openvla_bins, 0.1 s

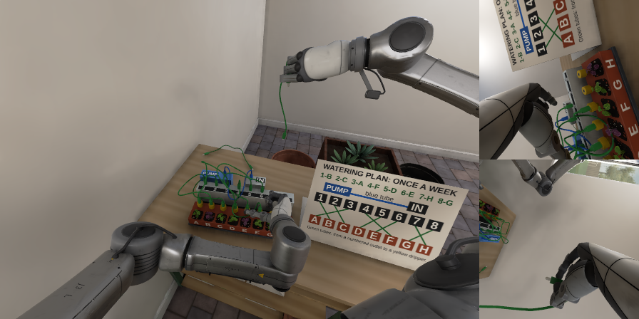R 128 -222 519, -42 -25 88, -90 26 -35, 0, tips 18 39 122, 21 61 123, 7 49 67, -11 46 60. L 73 149 657, -60 -7 79, -74 41 -53, 73, tips 9 10 133, 16 -112 134, 7 -47 80, -11 -43 71. Base. Head -19 42. Camera 714, 0 -74 -67

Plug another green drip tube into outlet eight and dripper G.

128 128 128 128 128 128 0 128 128 128 128 128 128 128 128 128 128 128 128 128 128 128 128 128 128 181 128 128 128 128 128 128 128 128 128 128 128 128 128 128 128 128 128
